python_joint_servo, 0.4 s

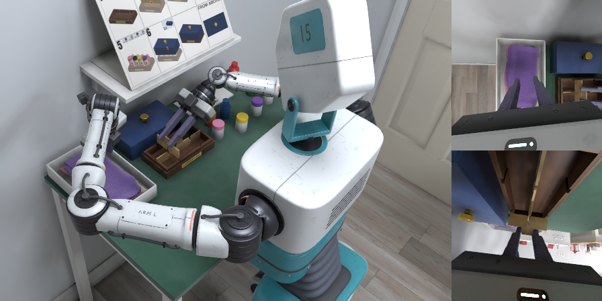R joints 56 37 -60 76 -65 62 -69, 546 -53 97, 5 85 -53, -100 6 0, 30. L joints 87 34 -83 85 78 -79 -122, 602 150 141, 30 -12 -95, 10 -98 15, 37. Torso joints 327. Base. Camera -263 754 1194, 41 -58 -70, -76 -64 8
right.servo_j([0.982, 0.649, -1.043, 1.333, -1.137, 1.078, -1.196])
right.gripper.move(0.030)
left.servo_j([1.516, 0.592, -1.443, 1.476, 1.354, -1.375, -2.131])
left.gripper.move(0.037)
torso.move(0.327)
base.move(0.000, 0.000, 0.000)

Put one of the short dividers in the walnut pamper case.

right.servo_j([0.983, 0.640, -1.042, 1.314, -1.131, 1.092, -1.212])
right.gripper.move(0.000)
